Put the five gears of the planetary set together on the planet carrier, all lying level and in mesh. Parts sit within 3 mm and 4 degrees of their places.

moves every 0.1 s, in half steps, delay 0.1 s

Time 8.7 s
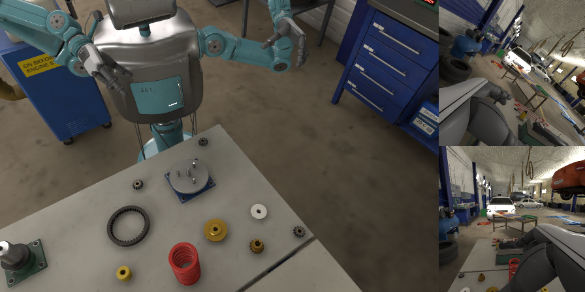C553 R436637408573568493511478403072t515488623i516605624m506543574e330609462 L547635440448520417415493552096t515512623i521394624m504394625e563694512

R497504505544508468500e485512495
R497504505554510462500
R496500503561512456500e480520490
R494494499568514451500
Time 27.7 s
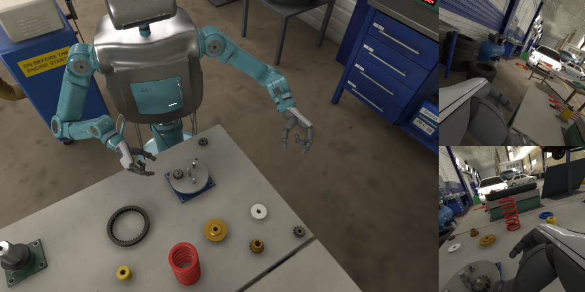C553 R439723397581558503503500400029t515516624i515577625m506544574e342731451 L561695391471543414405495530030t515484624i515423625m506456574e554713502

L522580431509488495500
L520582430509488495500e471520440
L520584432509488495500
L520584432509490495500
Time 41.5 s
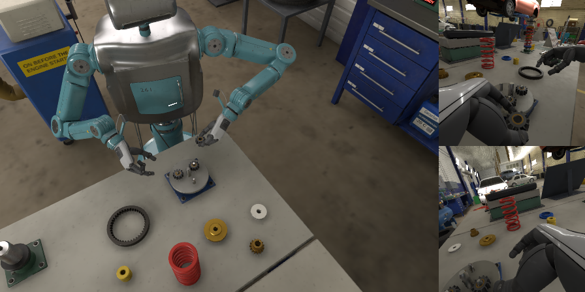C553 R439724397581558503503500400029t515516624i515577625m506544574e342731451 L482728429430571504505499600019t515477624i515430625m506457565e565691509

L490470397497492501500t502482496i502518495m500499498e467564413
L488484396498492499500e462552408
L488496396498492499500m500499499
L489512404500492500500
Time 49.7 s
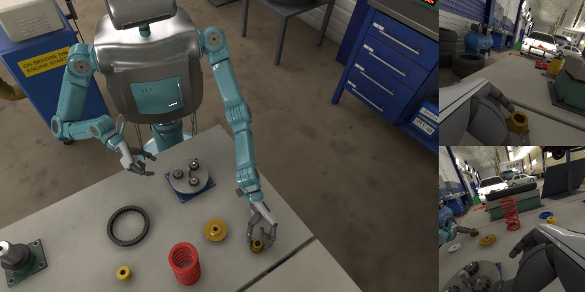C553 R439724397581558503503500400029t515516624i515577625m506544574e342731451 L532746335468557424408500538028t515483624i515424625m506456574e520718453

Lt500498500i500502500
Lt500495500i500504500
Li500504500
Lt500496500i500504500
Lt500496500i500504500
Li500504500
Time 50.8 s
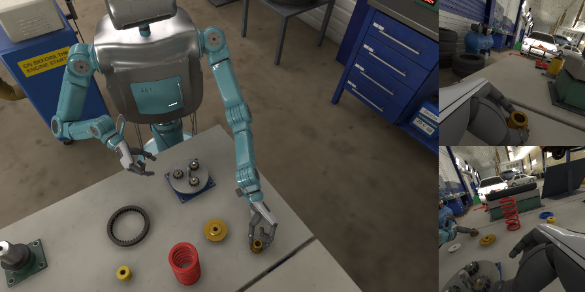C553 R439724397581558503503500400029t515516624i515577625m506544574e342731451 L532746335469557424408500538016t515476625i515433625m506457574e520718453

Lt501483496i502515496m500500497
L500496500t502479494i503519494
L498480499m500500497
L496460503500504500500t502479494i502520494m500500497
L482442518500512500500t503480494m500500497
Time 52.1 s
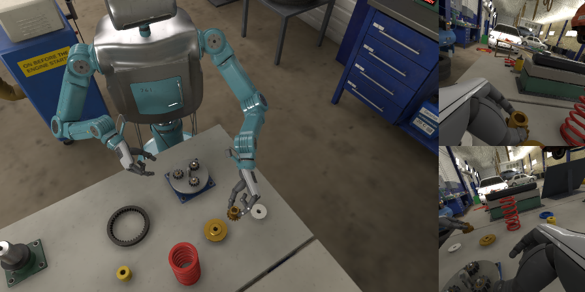C553 R439724397581558503503500400029t515516624i515577625m506544574e342731451 L512725357443558442429500570012t514473624i515434625m507456564e537720470

L442480561500538500500
L442480561500540500500
L441480563499540502500
L438480564499538502500
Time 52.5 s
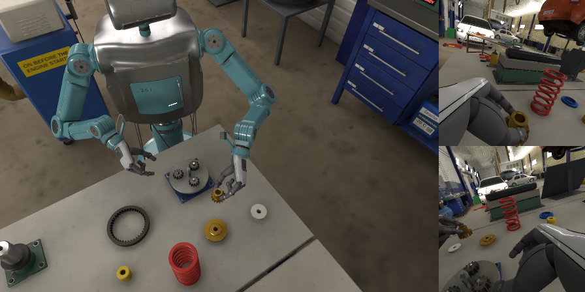C553 R439724397581558503503500400029t515516624i515577625m506544574e342731451 L499721371429558460451500587013t514473624i515434625m507455563e545716477

L435484566502538501500
L431486569502536501500
L430492571500534500500
L435502566499530502500
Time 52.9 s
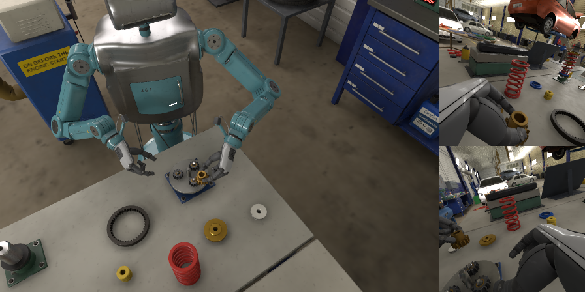C553 R439724397581558503503500400029t515516624i515577625m506544574e342731451 L485717385421558480476500597013t514473624i515434625m507455563e549713481

L446510556499524502500
L464518538502516501500
L480522519502508501500
L492516507500504500500
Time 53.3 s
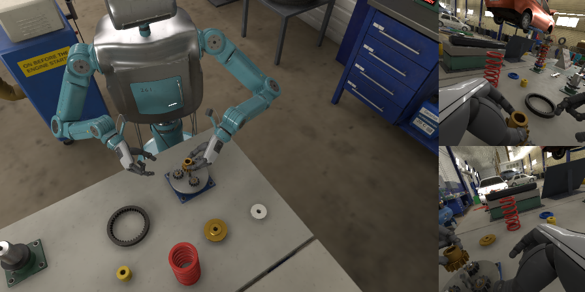C553 R439724397581558503503500400029t515516624i515577625m506544574e342731451 L473719398418558494493500600013t514473624i515434625m507455563e550714484

hold
hold
hold
L502504501498504504500
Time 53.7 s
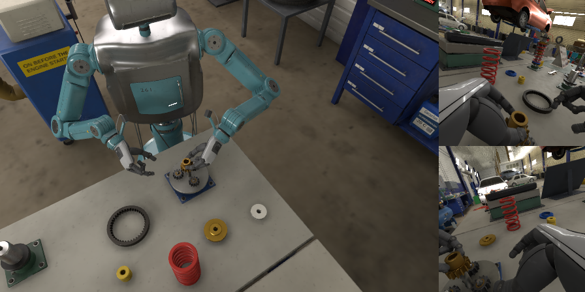C553 R439724397581558503503500400029t515516624i515577625m506544574e342731451 L472722399418558496495500600013t514473624i515434625m507455563e549715484

L504510502497508507500
L504516500
L503518499
L500518500499500502500
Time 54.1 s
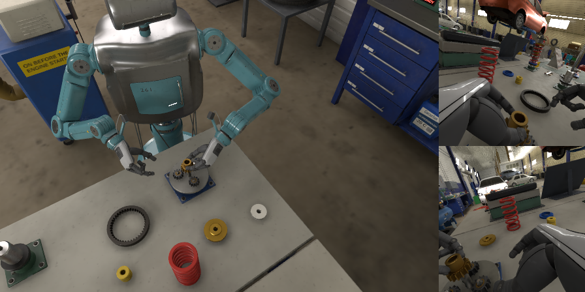C553 R439724397581558503503500400029t515516624i515577625m506544574e342731451 L473724399416555498498502600013t514473624i515434625m507455563e550715485

L500518500
L500520500500500500500
L500520500
L500520500
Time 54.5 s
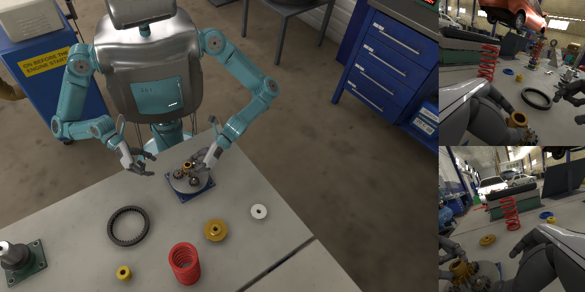C553 R439724397581558503503500400029t515516624i515577625m506544574e342731451 L473728399416555498498502600013t514473624i515434625m507455563e549716487

L502520501
L500520500
L500518500
L502520501
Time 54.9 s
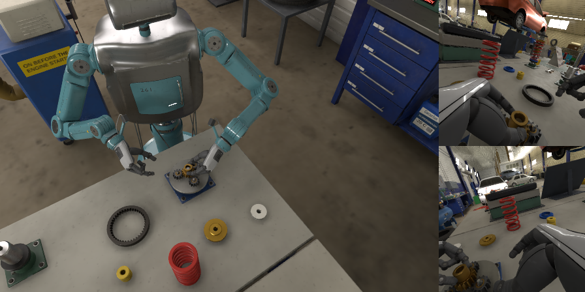C553 R439723397581558503503500400029t515516624i515577625m506544574e342731451 L473732399416554498499502600013t515473624i515434625m507455563e548717487

L502516501
hold
hold
hold
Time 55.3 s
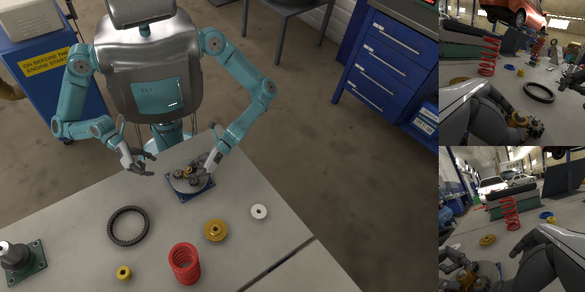C553 R439724397581558503503500400029t515516624i515577625m506544574e342731451 L473735399416555498498502600013t515473624i515434625m507455563e547718488

L500500500t502490498i502510497
Lt500501500i500501500
Li500499500
Lt500501500i500499500
Lt500501500i500498500
Lt500502500i500498500
Lt500509500i500492500m500501504
Lt500508500m500502507
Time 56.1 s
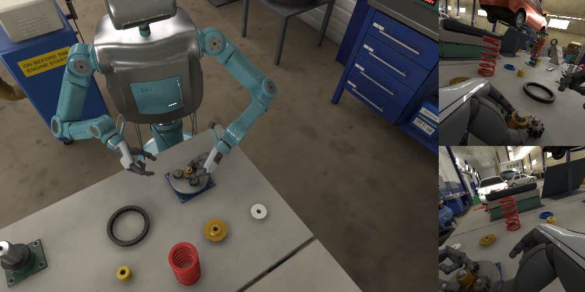C553 R439724397581558503503500400029t515516624i515577625m506544574e342731451 L473735399416555498498502600018t515476624i515431626m507455563e547718488

Lt500505500m500502507
Lm500500506
Lm500499504
Lm500499503
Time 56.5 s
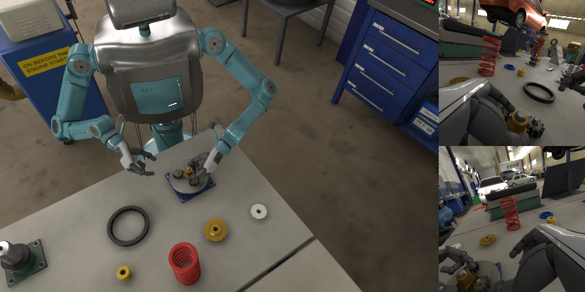C553 R439724397581558503503500400029t515516624i515577625m506544574e342731451 L473735399416555498498502600027t515482624i515424626m507457572e547718488

hold
hold
R491504482500502500500t500506500i500495500 L509482500
R481508462t500510500i500490500 L514462498501500498500
R468512438499506502500t501505500i501496500 L501454485501502494500m500500501
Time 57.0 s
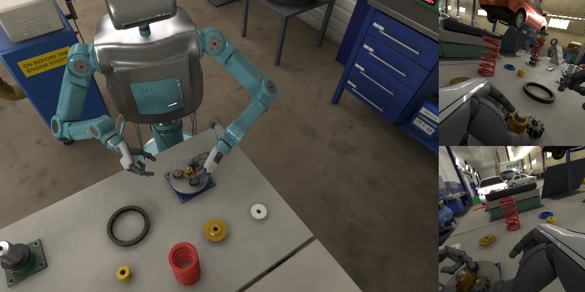C553 R439724395581558502503500400028t515517624i515576625m506544574e342731450 L473734399416555498498502600028t515483624i515424626m507457574e548718488

R460514423501508503500t500500501 L475462470499504488500
R452516415501510503500t500503500i500497500 L444476455499504484500
R451512412498512504500t500505499i500494499 L420488444500506478500
R450512411498512504500t500503499i499500500 L409498440500506473500
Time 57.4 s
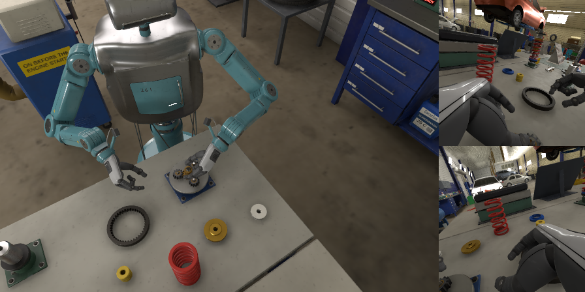C553 R431727380580559499498501400020t515522625i516571625m507544574e338727446 L469727394421561499501502600028t515483624i515424626m507457574e545716478

R450510411500512504500t500502500i500500501 L406504441500506469500e426488396
R451512412500514504500t500507499i501494499m500500499 L407510444498508468500
R451512412500514504500t500500501i500499500m500500501 L406512446498508468500
R454518411500512504500i499500500 L405518448499508470500
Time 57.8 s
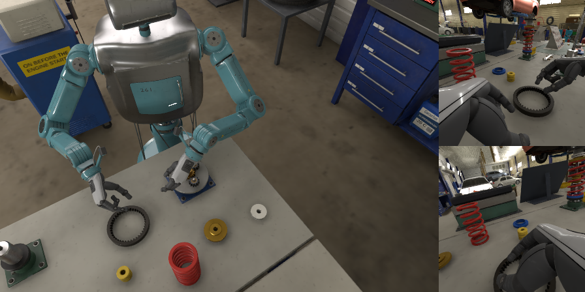C553 R420729361578562491489500401013t515528624i516567625m507544574e337722440 L450728381436576503507501600028t515483624i515424626m507457574e529715456

R458522413498512504500i499502501 L409524449498506472500
R468530424499510502500t500499500 L420530455498506477500
R479534439499508502500 L433534463498504481500
R493534459 L453534477499502488500
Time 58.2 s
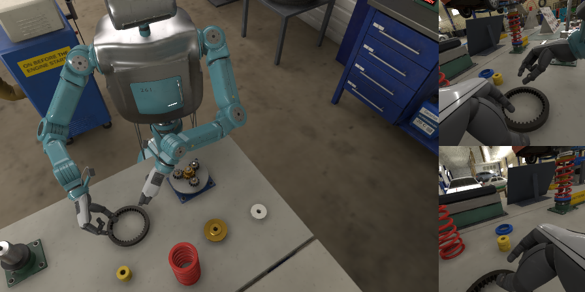C553 R411734343576563485481500402014t515527625i515567626m507544575e340720434 L431733371453588506512500599028t515483624i515424626m507457574e509709442

R503530479499504502500 L474530490499500493500
R505516494 L491518496
R503506499
hold
